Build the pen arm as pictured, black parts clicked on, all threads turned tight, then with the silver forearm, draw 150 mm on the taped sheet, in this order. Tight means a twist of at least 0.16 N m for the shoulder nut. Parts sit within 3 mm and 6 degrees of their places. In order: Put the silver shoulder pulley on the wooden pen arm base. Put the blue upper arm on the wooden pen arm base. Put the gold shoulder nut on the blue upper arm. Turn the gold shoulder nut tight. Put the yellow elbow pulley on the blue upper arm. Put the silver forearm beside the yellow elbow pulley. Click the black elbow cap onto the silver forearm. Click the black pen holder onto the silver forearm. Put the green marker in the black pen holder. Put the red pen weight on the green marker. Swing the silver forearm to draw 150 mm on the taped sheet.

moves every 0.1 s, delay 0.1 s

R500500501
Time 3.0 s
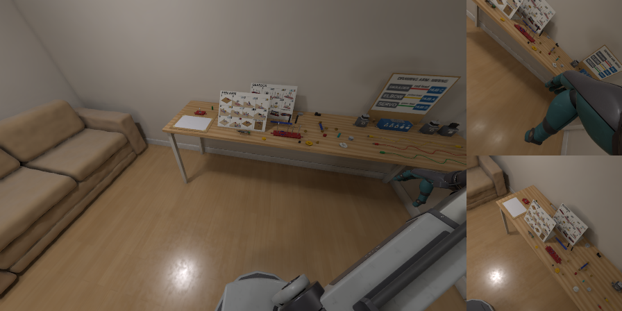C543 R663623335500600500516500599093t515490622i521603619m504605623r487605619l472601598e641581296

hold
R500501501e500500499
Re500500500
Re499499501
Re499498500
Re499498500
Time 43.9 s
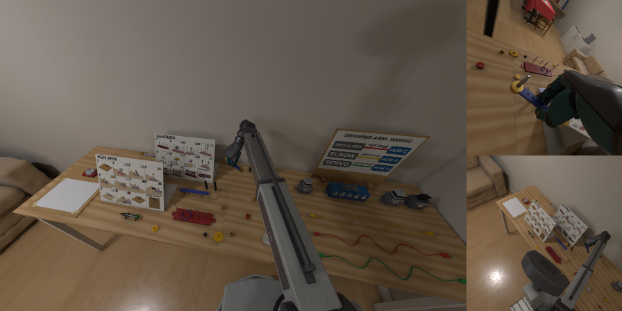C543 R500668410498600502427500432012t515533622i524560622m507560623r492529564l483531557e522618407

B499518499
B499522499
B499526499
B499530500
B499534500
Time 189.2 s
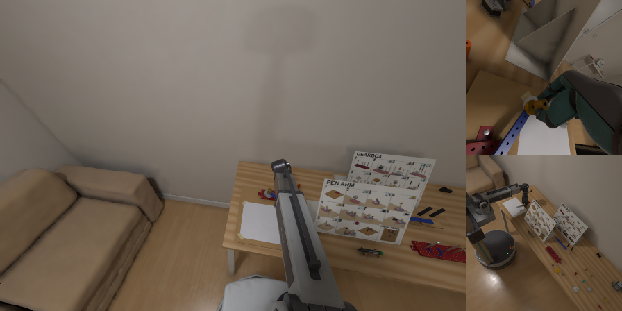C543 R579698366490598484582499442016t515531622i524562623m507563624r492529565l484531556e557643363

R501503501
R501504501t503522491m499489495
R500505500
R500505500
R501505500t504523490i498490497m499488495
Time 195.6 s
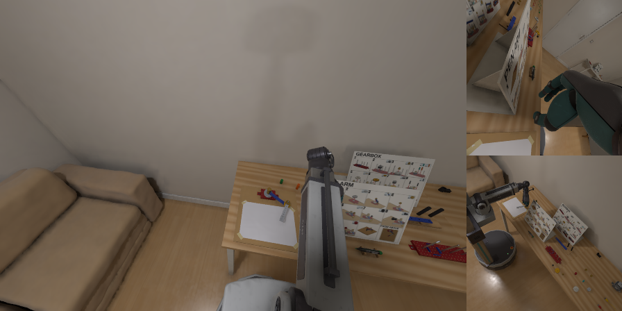C543 R608660346491599486582500443031t515524622i524570623m506570623r492531579l482532570e581612342

B490473500
B488467501
B486461501
B484455500
B482450500
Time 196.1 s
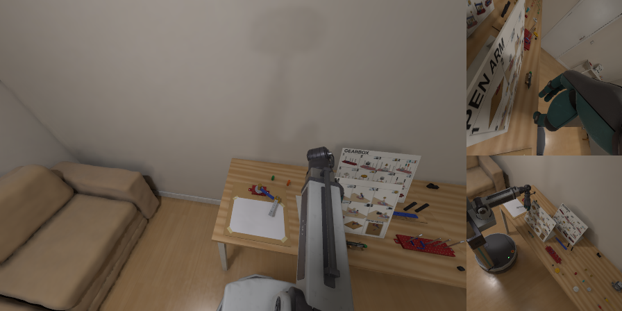C543 R613661345491599486582500443031t515524622i524570623m506570623r492531579l482532570e585612342

R502500500 B481446501
B480443501
B479441501
B478439500
B478438500
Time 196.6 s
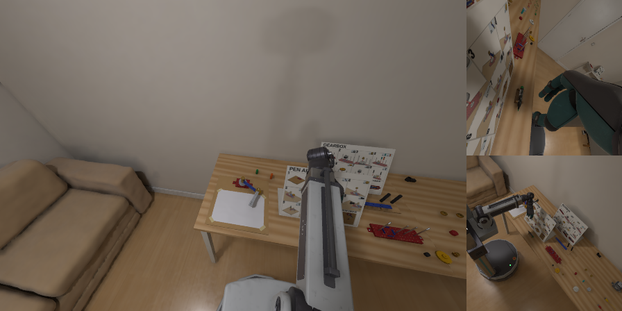C543 R613660343491599486583500444031t515524622i524570623m506570623r492531579l482532570e585612340

B478438501
B478440501
B479442501
B480444501
B481447500
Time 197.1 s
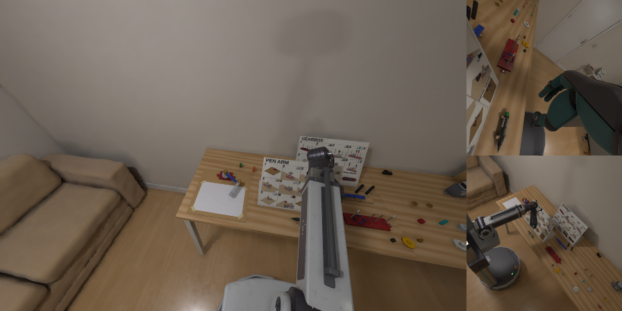C543 R615658345490599486582500443031t515524622i524570623m506570623r492531579l482532570e587610342

B483452500
B485457500
B487462501
B489468501
B491475500
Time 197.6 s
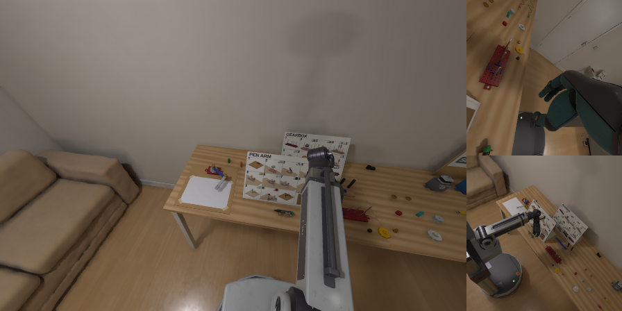C544 R612663340490599486582500442031t515524622i524570623m506570623r492531579l482532570e584615337

B493482500
B496489500
hold
hold
hold
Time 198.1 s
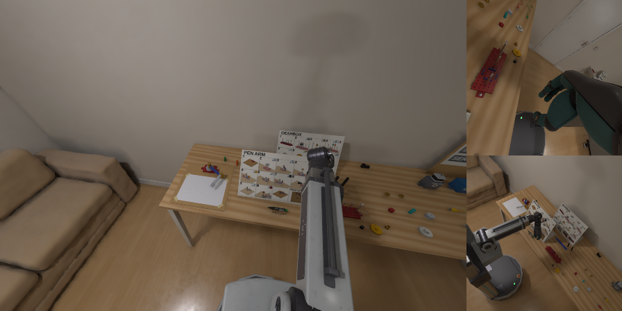C544 R604666347490599486583500444031t515524622i524570623m506570623r492531579l482532570e576617343

hold
hold
R509505499
R518512498500499500500
R531519495501497499500
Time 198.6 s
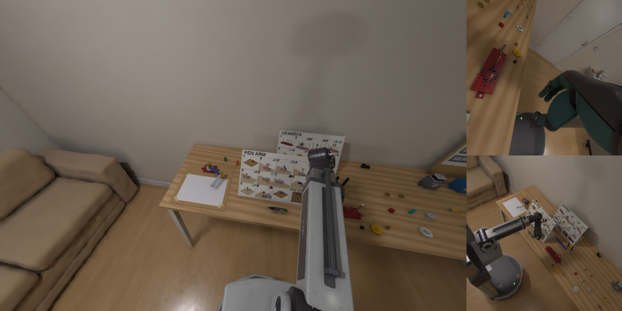C544 R608668346490599486583500444031t515524622i524570623m506570623r492531579l482532570e579619342

R541524493501495499500
R549528491502493499500
R553530491502491498500
R555531491503489498500
R556531491504488497500
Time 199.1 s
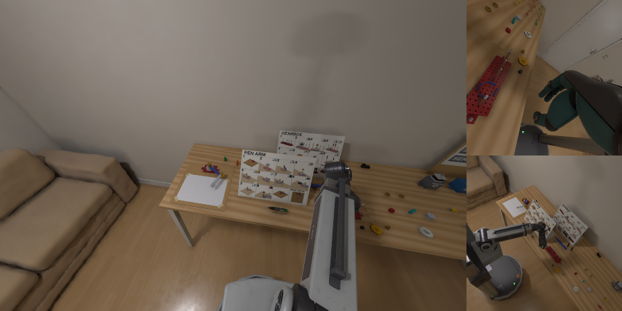C544 R632682341493599488590501456031t515524622i524570623m506570623r492531579l482532570e597630335

R556531490504486497500
R555531490504484497500
R555532490505482497500
R553533490506481497500
R547533491506481498500
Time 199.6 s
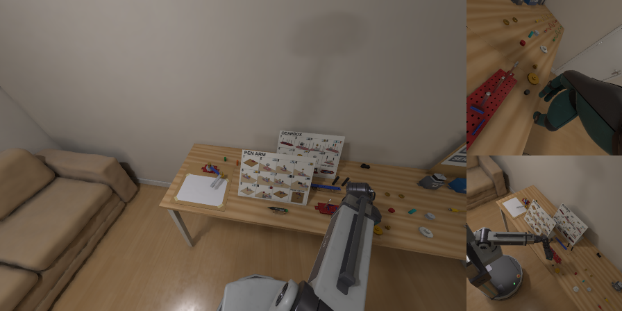C544 R661699336498600494599501483031t515524622i524570623m506570623r492531579l482532570e617644323

R539532493505483498500
R525527496504488498500
R511521499502494499500
R503512500501498499500
hold
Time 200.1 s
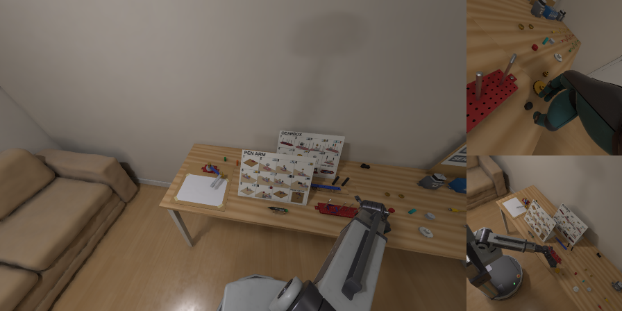C544 R672711335500600499600500501031t515524622i524570623m506570623r492531579l482532570e626655315

hold
hold
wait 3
R499505505
R499510509
R500514510
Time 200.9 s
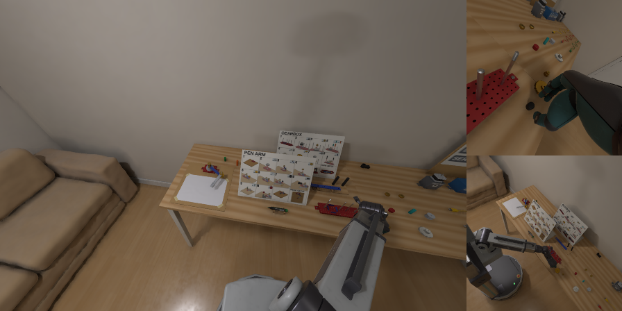C544 R672714336500600500600500501031t515524622i524570623m506570623r492531579l482532570e626656317

R500516507
R500515504
R500513502
R500507502
hold
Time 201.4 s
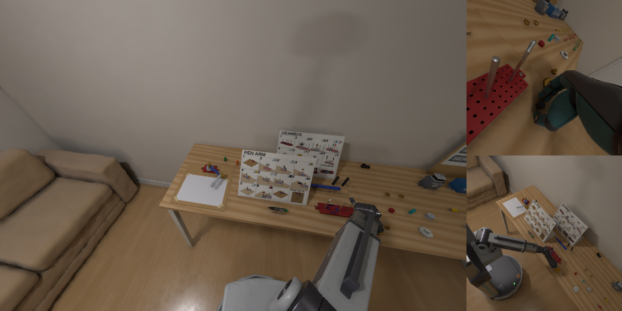C544 R672720338500600500600500501031t515524622i524570623m506570623r492531579l482532570e627662318

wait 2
Rt500504500i500496500m500495500
Rt500506500i500494500m500493500
Ri500494500
Rt500505499i500493499m500493499
Rt500505500i500494499m500494500
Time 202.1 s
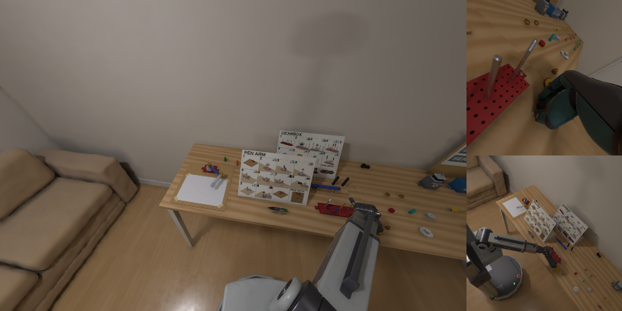C544 R672720338500600500600500501020t515529622i524564623m506564623r492531579l482532570e627662318

Rt500505500i500495499m500494500
Rt500501500m500497500
Rt500499499i500498499m500500499
Rt500499499i500499500
R500501500
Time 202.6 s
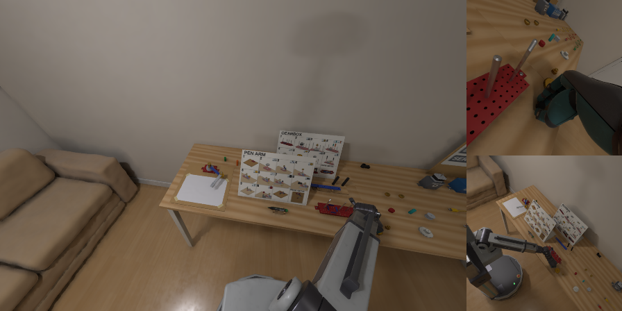C544 R672720338500600500600500501013t515531622i524558622m506560623r492531579l482532570e627662319

Ri499501500
Ri499499500
R500500501i500495499
Ri500496499
Rt500503500i499500500m500499500
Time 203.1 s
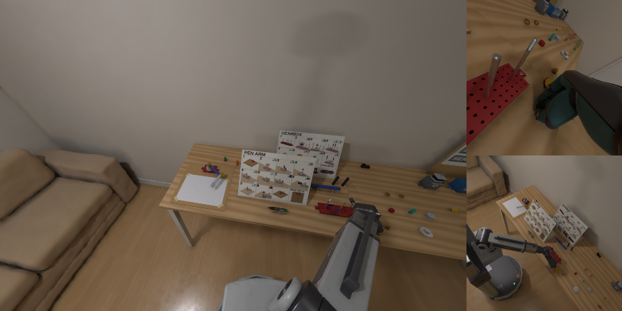C544 R672720338500600500600500501013t515530622i524557622m506560623r492531579l482532570e627662318

Rt501509498i499500500m500497499r500499497l501500498
Rr500499496l501499496
Ri500497499m500496499
Rt501508498i499495499m500495498r500499496l501499496
Rt501509498r500499496l501499496
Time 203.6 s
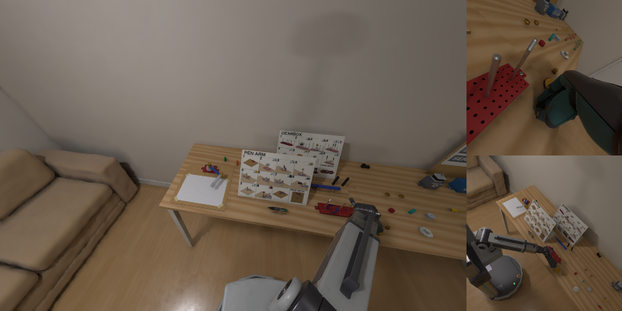C544 R672720338500600500600500501011t515532622i524558622m507559623r492531575l483531567e627662318

Rt501510497i499495499m499494498r500499496
Rm499495498r500499496l501500496
Rr500499496l501500496
R500496501
R500487501r500499496l501500497
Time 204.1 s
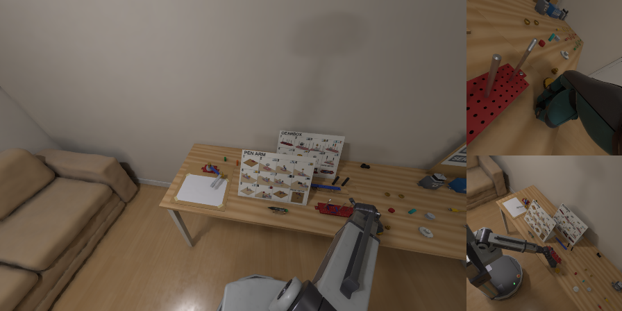C544 R672720338500600500600500501010t515532622i524557622m506559623r492529570l484531560e627662318

R497478502499500500500
R493471504498501500500r500500496l500500498
R482466508496501501500
R469461513493501501500t501511496m500495498r500500497
R456462518492500501500t501512496i499495499m500494498r500500497
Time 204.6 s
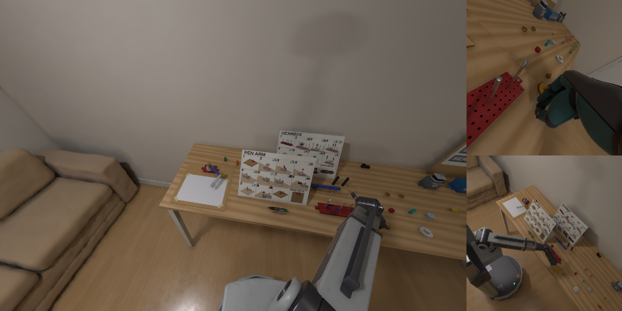C544 R666706340500600496600500500010t515533622i524557622m506559623r492528566l483530557e620648322

R447468521492500501500t501514495i499494498m500493497
R441476523493499501500
R438481524493497501500
R437484524494496501500
R437486524494495501500
